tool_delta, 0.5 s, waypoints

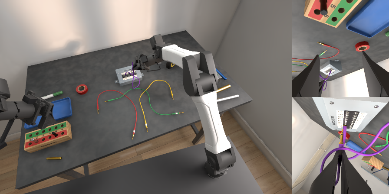R -66 592 613, -90 44 -2, 26 50 -82, 6. L -404 547 280, 24 81 53, -87 -6 49, 70. Camera 696, 0 82 58, 100 0 0

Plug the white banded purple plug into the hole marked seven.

R512499506502502498494 L500500500500500500500
